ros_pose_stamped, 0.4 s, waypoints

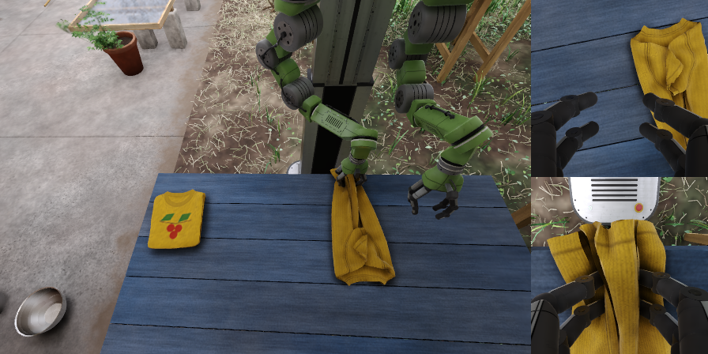R 309 26 817, 0 0 -100, -2 100 0, 26, tips 18 -20 145, 18 22 145, -18 22 145, -18 -22 145. L 522 194 1001, 32 -6 -94, -21 -98 -1, 48, tips 19 32 146, 18 -32 147, -18 -31 146, -18 31 146. Base. Camera 905 -229 1750, -55 -8 -83, -5 100 -6
right_pose: {position: {x: 0.3086, y: 0.0258, z: 0.8174}, orientation: {x: -0.011, y: 1.000, z: -0.001, w: 0.001}}
right_gripper: {position: 0.0260}
right_thumb: {thumb_x: 0.0184, thumb_y: -0.0195, thumb_z: 0.1451}
right_index: {index_x: 0.0184, index_y: 0.0225, index_z: 0.1452}
right_middle: {middle_x: -0.0184, middle_y: 0.0221, middle_z: 0.1450}
right_ring: {ring_x: -0.0184, ring_y: -0.0223, ring_z: 0.1452}
left_pose: {position: {x: 0.5225, y: 0.1938, z: 1.0005}, orientation: {x: 0.980, y: -0.107, z: 0.166, w: 0.014}}
left_gripper: {position: 0.0477}
left_thumb: {thumb_x: 0.0188, thumb_y: 0.0320, thumb_z: 0.1465}
left_index: {index_x: 0.0184, index_y: -0.0317, index_z: 0.1465}
left_middle: {middle_x: -0.0184, middle_y: -0.0312, middle_z: 0.1462}
left_ring: {ring_x: -0.0184, ring_y: 0.0312, ring_z: 0.1461}
base: {forward: 0.0000, left: 0.0000, turn_left: 0.000}

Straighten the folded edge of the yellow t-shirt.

right_pose: {position: {x: 0.3086, y: 0.0264, z: 0.8191}, orientation: {x: -0.011, y: 1.000, z: -0.001, w: 0.001}}
right_gripper: {position: 0.0267}
right_thumb: {thumb_x: 0.0184, thumb_y: -0.0183, thumb_z: 0.1468}
right_index: {index_x: 0.0184, index_y: 0.0246, index_z: 0.1467}
right_middle: {middle_x: -0.0184, middle_y: 0.0229, middle_z: 0.1459}
right_ring: {ring_x: -0.0184, ring_y: -0.0233, ring_z: 0.1459}
left_pose: {position: {x: 0.5228, y: 0.1938, z: 1.0003}, orientation: {x: 0.980, y: -0.107, z: 0.166, w: 0.014}}
left_gripper: {position: 0.0482}
left_thumb: {thumb_x: 0.0188, thumb_y: 0.0322, thumb_z: 0.1465}
left_index: {index_x: 0.0184, index_y: -0.0321, index_z: 0.1465}
left_middle: {middle_x: -0.0184, middle_y: -0.0314, middle_z: 0.1462}
left_ring: {ring_x: -0.0184, ring_y: 0.0314, ring_z: 0.1461}
base: {forward: -0.0001, left: 0.0000, turn_left: 0.000}
